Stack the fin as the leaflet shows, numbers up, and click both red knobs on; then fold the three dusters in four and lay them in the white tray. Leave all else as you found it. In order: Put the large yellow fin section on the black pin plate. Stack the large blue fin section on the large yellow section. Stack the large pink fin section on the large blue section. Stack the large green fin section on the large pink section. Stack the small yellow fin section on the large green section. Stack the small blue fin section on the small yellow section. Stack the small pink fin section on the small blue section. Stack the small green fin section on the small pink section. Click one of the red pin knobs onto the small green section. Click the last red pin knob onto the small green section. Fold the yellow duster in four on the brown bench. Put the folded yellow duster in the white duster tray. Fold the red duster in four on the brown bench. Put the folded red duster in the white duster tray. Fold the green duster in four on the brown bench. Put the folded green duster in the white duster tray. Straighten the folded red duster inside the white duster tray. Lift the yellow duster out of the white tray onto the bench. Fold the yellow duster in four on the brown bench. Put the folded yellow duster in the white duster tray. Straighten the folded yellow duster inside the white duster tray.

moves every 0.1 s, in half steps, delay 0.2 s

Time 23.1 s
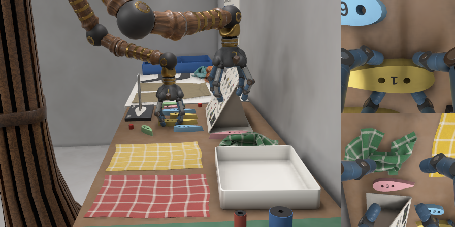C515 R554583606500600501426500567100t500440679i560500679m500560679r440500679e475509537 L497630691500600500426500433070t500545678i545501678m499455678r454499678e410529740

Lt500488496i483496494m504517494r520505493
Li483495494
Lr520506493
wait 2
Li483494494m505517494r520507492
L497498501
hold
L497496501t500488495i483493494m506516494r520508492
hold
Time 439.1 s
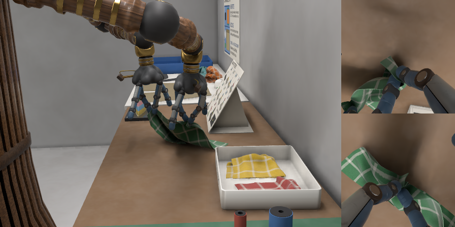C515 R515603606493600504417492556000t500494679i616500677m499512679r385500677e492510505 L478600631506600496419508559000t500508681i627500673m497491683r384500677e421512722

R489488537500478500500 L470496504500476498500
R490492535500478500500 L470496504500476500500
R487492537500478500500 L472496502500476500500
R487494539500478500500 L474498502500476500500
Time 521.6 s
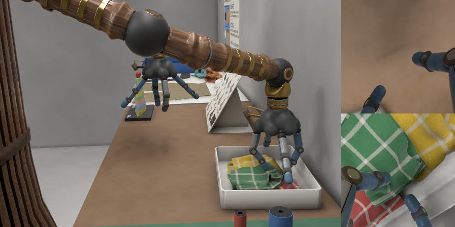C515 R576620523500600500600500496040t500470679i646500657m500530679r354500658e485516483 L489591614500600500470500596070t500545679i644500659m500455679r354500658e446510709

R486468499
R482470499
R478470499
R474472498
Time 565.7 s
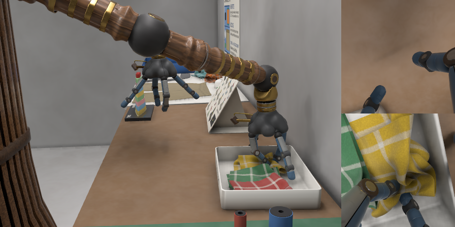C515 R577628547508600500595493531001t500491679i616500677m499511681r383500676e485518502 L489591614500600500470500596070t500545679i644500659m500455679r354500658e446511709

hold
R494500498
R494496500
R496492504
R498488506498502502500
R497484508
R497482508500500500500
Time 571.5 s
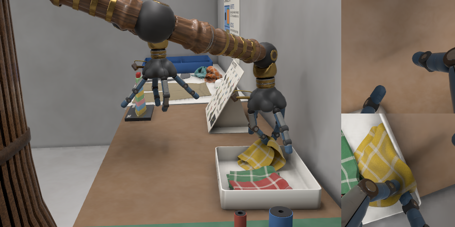C515 R579612559507600499595494530001t500491679i616500677m500511681r384500677e489510505 L489591614500600500470500596070t500545679i644500659m500455679r354500658e446510709

R494484498
R494480500
R494478500
R494474500
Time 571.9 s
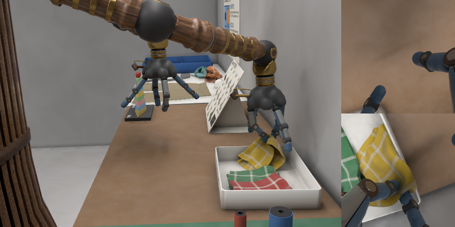C515 R578610559507600499595494530001t500491679i616500677m500511681r384500677e489510504 L489591614500600500470500596070t500545679i644500659m500455679r354500658e446510709

R494468500
R494466500
R492464497
R490464497500502502500
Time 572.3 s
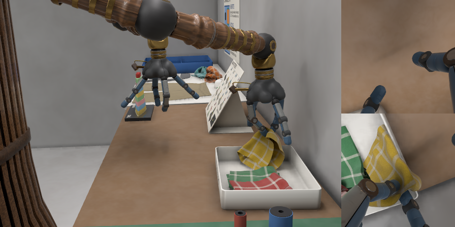C515 R578604559507600499595493530001t500491679i616500677m500511681r384500677e490508500 L489591614500600500470500596070t500545679i644500659m500455679r354500658e446511709

R490466499e506480498
R488466497
R488464497502500502500
R484466497502502504500
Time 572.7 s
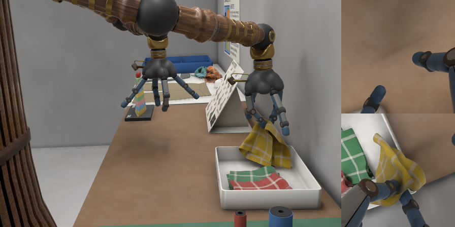C515 R576597559507600499595494529001t500491679i616500677m500511681r384500677e491505496 L489591614500600500470500596070t500545679i644500659m500455679r354500658e446511709

R484466495
R486466495500502502500
R484466495500502504500
R482468495
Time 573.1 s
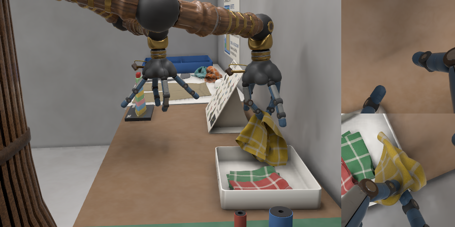C515 R573589559505600500596495528001t500491679i616500677m500511681r384500677e491503491 L489591614500600500470500596070t500545679i644500659m500455679r354500658e446511709

R482470495
R480472495500502502500
R478474495500502504500e502488494
R476480494502502504500e503488490
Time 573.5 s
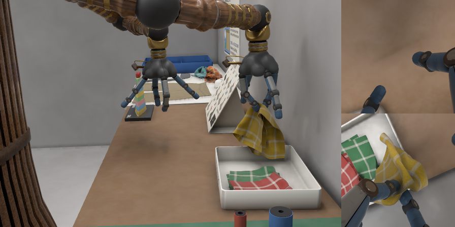C515 R570582558504600500596496527001t500491679i616500677m500511681r384500677e491501487 L489591614500600500470500596070t500545679i644500659m500455679r354500658e446511709

R474482494e499496486
R470486492500502502500
R468490492
R466494494500502502500m500461470
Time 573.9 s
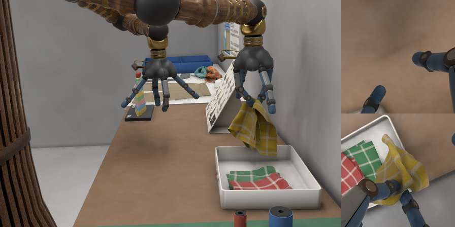C515 R565578557502600500597498526001t500491679i616500677m500511681r384500677e491499482 L489591614500600500470500596070t500545679i644500659m500455679r354500658e446511709

R464496492500504502500
R464496492
R464498492500502502500
R464498492
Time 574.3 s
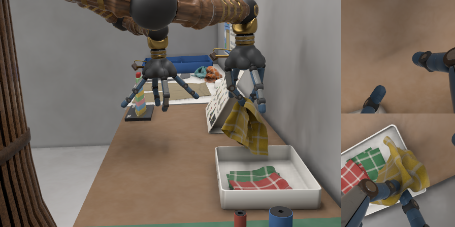C515 R558577556501600500597499524001t500491679i616500677m500511681r384500677e490501477 L489591614500600500470500596070t500545679i644500659m500455679r354500658e446511709

R462498493500502502500e493504482
R462498491500504500500e495500482
R464498492
R464498492502502502500
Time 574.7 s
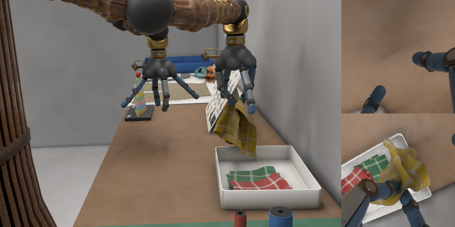C515 R550577555501600500598499522001t500491679i616500677m500511681r384500677e488502471 L489591614500600500470500596070t500545679i644500659m500455679r354500658e446511709

R464498492502502502500
R464498492500504502500
R464498494
R462498493500502502500
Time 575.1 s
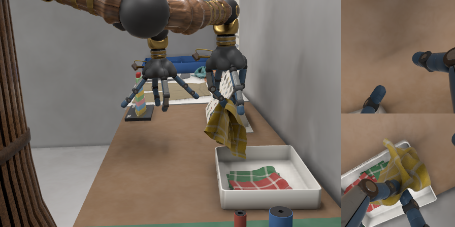C515 R543577553501600500598499520001t500491679i616500677m500511681r384500677e485504466 L489591614500600500470500596070t500545679i644500659m500455679r354500658e446511709

R462498491
R464500492500502500500e493504485
R464500492
R464500492500502502500
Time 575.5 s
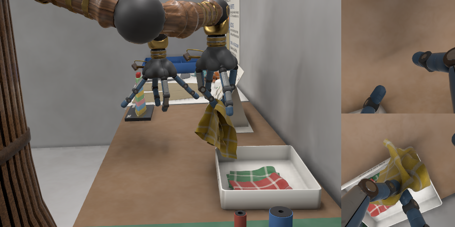C515 R535577552500600500598500518001t500491679i616500677m500511681r384500677e483507462 L489591614500600500470500596070t500545679i644500659m500455679r354500658e446511709

R464502494
R464502494500502502500
R464504492
R464506494
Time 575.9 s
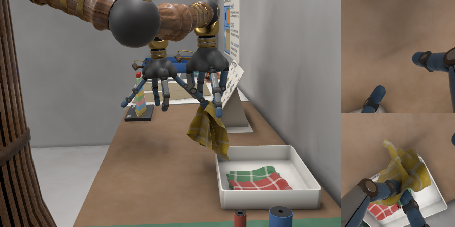C515 R527578551500600500599500517001t500491679i616500677m500511681r384500677e481508458 L489591614500600500470500596070t500545679i644500659m500455679r354500658e446511709

R464506494e493504489
R468506494
R470506494
R472504496
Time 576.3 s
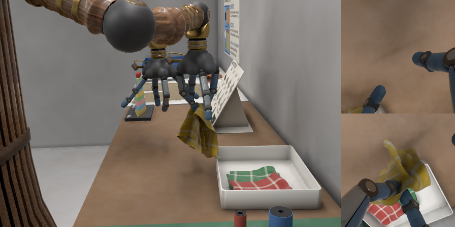C515 R520579550500600500599500516001t500491679i616500677m500511681r384500677e478511455 L489591614500600500470500596070t500545679i644500659m500455679r354500658e446510709

R476504496
R482504497
R486502495
R488500497
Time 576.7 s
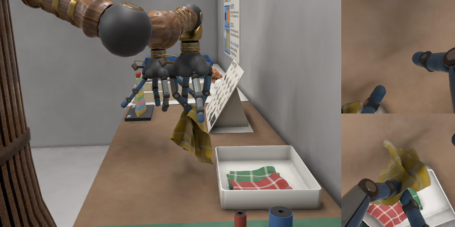C515 R515581549500600500599500516001t500491679i616500677m500511681r384500677e476512453 L489591614500600500470500596070t500545679i644500659m500455679r354500658e446510709

R492500497
hold
hold
hold
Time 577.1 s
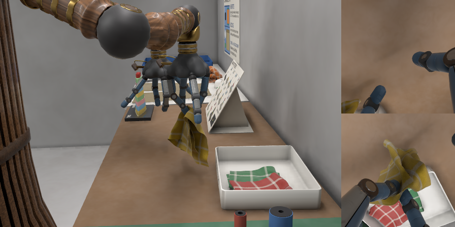C515 R513581549500600500599500516001t500491679i616500677m500511681r384500677e475513452 L489591614500600500470500596070t500545679i644500659m500455679r354500658e446510709

hold
hold
hold
hold
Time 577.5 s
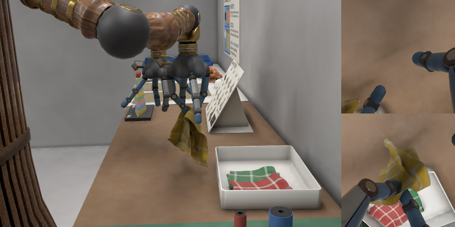C515 R513581549499600500599501516001t500491679i616500677m500511681r384500677e475513452 L489591614500600500470500596070t500545679i644500659m500455679r354500658e446510709

hold
hold
hold
hold
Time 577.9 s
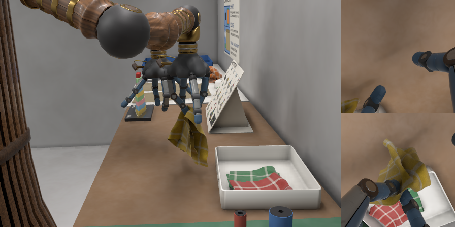C515 R513581549499600500599501516001t500491679i616500677m500511681r384500677e475513452 L489591614500600500470500596070t500545679i644500659m500455679r354500658e446510709

hold
hold
R494498498
R492498497
R490500493
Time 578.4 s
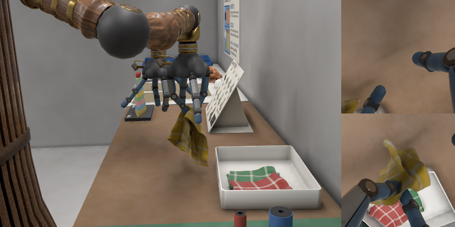C515 R513581549499600500599501516001t500491679i616500677m500511681r384500677e475513452 L489591614500600500470500596070t500545679i644500659m500455679r354500658e446510709

R487500491
R483500491
R479500489
R475500486e491502485
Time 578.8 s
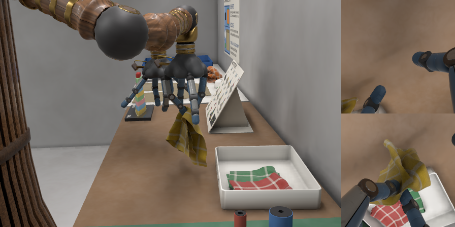C515 R511581548500600500599500516001t500491679i616500677m500511681r384500677e474514451 L489591614500600500470500596070t500545679i644500659m500455679r354500658e446510709

R471500486e491500483
R469502484
R469502484
R469502484
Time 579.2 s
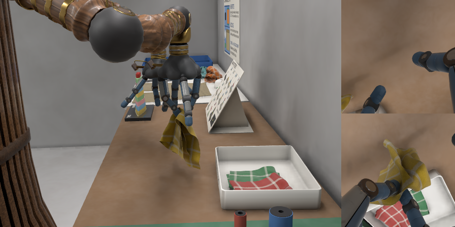C515 R505582545500600500599500516001t500491679i616500677m500511681r384500677e472515447 L489591614500600500470500596070t500545679i644500659m500455679r354500658e446511709

R469502484
R469502484
R469502484
R467502486
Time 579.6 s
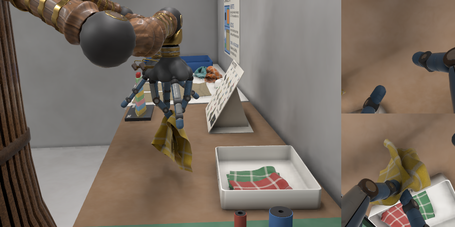C515 R499582542500600500599500516001t500491679i616500677m500511681r384500677e468516443 L489591614500600500470500596070t500545679i644500659m500455679r354500658e446511709

R469502484e487500483
R469500484e487498481
R469500484e485502483
R467502484e485506485
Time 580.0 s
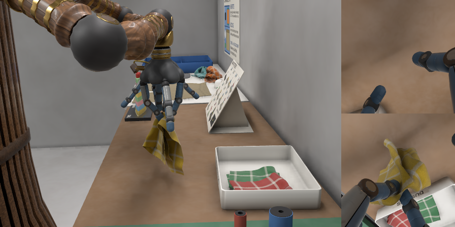C515 R492583539500600500599500516001t500491679i616500677m500511681r384500677e465518439 L489591614500600500470500596070t500545679i644500659m500455679r354500658e446510709

R469504486e485506485
R469506488e485506487
R467506490e485506487
R469508490e487506487
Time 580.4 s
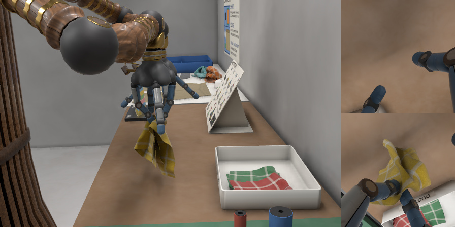C515 R486584536500600500599500516001t500491679i616500677m500511681r384500677e461519435 L489591614500600500470500596070t500545679i644500659m500455679r354500658e446511709

R469508490
R466510492
R468510492
R470512492
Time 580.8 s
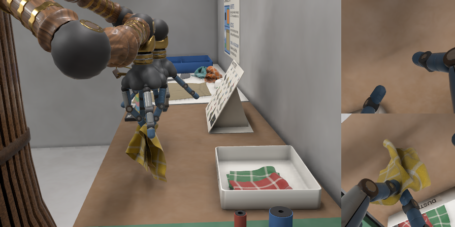C515 R479586534500600500599500516001t500491679i616500677m500511681r384500677e457520432 L489591614500600500470500596070t500545679i644500659m500455679r354500658e446511709

R474512494
R482516495
R492520495
R502524496
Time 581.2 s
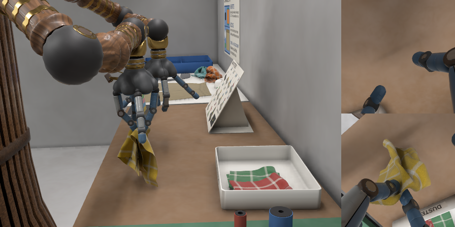C515 R473589533500600500599500516001t500491679i616500677m500511681r384500677e454522431 L489591614500600500470500596070t500545679i644500659m500455679r354500658e446511709

R510524497
R514524499
R518522499
R520518497500500498500
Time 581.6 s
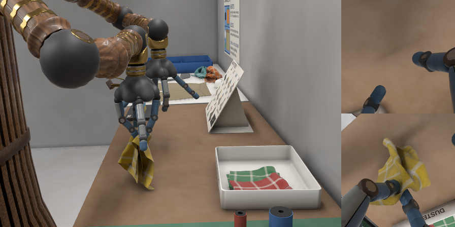C515 R474595532499600500599501516001t500491679i616500677m500511681r384500677e452524430 L489591614500600500470500596070t500545679i644500659m500455679r354500658e446511709

R522516497e506496502
R518514499
R516512497
R512508497
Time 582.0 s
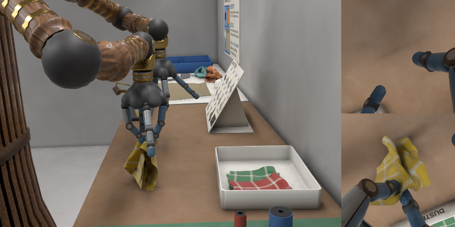C515 R479599532500600500599500516001t500491679i616500677m500511681r384500677e453524431 L489591614500600500470500596070t500545679i644500659m500455679r354500658e446511709

R510506499
R506504500
R502502500
hold
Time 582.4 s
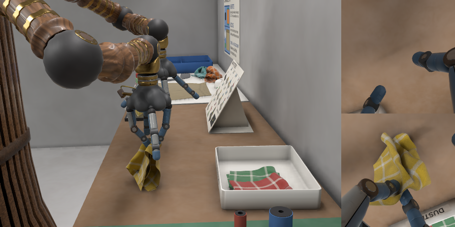C515 R483601532500600500599500516001t500491679i616500677m500511681r384500677e453524432 L489591614500600500470500596070t500545679i644500659m500455679r354500658e446510709

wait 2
R498500498
R500502498
R502504500
R504506500
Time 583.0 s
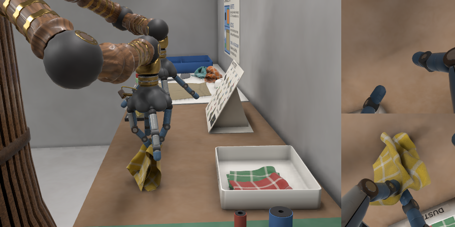C515 R483602532500600500599500516001t500491679i616500677m500511681r384500677e453524432 L489591614500600500470500596070t500545679i644500659m500455679r354500658e446510709

R506508500
R506510500
R508512501
R510512501
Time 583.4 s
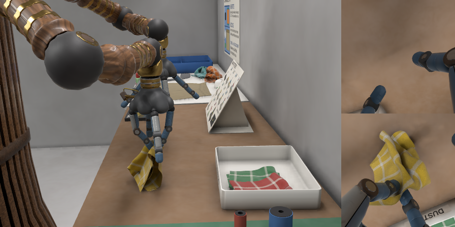C515 R484603532500600500599500516001t500491679i616500677m500511681r384500677e454525433 L489591614500600500470500596070t500545679i644500659m500455679r354500658e446510709

R510514501
R512514501
R512516501
R512516501502500498500
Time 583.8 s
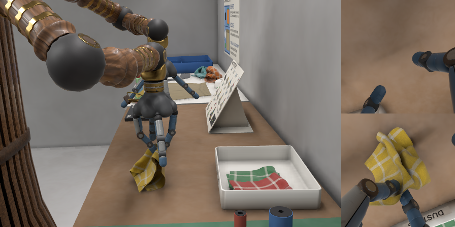C515 R487607532500600500599500516001t500491679i616500677m500511681r384500677e454526434 L489591614500600500470500596070t500545679i644500659m500455679r354500658e446510709

R510514501
R510514501
R510516501e507500509
R510516501
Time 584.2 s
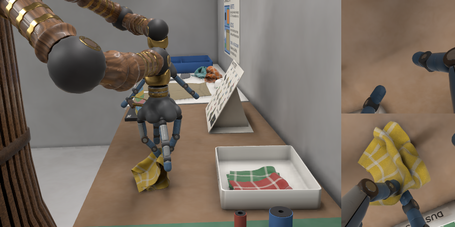C515 R490610533500600500599500516001t500491679i616500677m500511681r384500677e454527435 L489591614500600500470500596070t500545679i644500659m500455679r354500658e446510709

R510516501
R510516501
R510516501
R510514501
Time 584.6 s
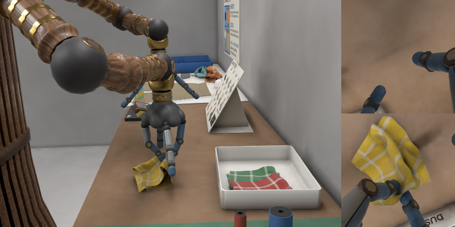C515 R493614533500600500599500516001t500491679i616500677m500511681r384500677e455528437 L489591614500600500470500596070t500545679i644500659m500455679r354500658e446510709

R510516501
R508516501
R508516499
R508518499
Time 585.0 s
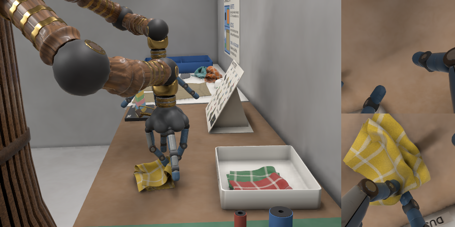C515 R495618534500600500599500516001t500491679i616500677m500511681r384500677e455529438 L489591614500600500470500596070t500545679i644500659m500455679r354500658e446510709

R506518500
R506516500
R504514500
R504514500
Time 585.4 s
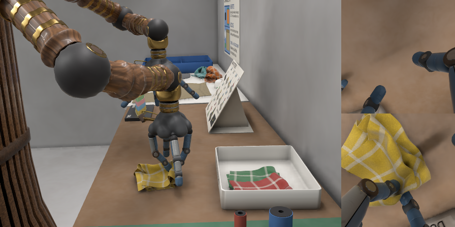C515 R498623534500600500599500516001t500491679i616500677m500511681r384500677e455531440 L489591614500600500470500596070t500545679i644500659m500455679r354500658e446510709

R504510500
R502506500
R500504498
Re506496502
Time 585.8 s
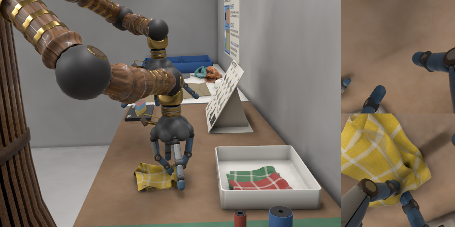C515 R499626534500600501599499516001t500491679i616500677m500511681r384500677e455532441 L489591614500600500470500596070t500545679i644500659m500455679r354500658e446510709

R498500498
hold
hold
hold
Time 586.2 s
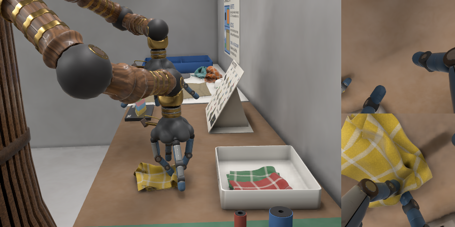C515 R499626534501600501599499516001t500491679i616500677m500511681r384500677e456532442 L489591614500600500470500596070t500545679i644500659m500455679r354500658e446511709

hold
R500500500
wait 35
R500498498t500521486i503500499m500466474r497500499
R502498500t500504494i514500493m500487488r486500493
R502498500t500484501i521500488m500512497r478500487
R502496500t500480501i517500490m500520498r479500487
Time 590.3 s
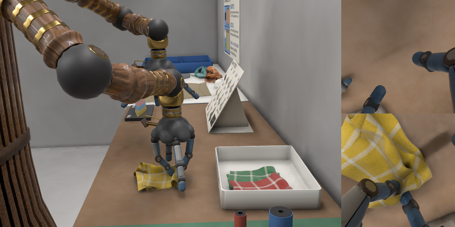C515 R499626534501600501599499516001t500491679i616500677m500511681r384500677e456532442 L489591614500600500470500596070t500545679i644500659m500455679r354500658e446511709

Rt500477501i516500489m500525501r484500489
R502496500t500488500i512500490m500515502r490500492
Rt500496500m500505501
R502498498i504500496r497500497
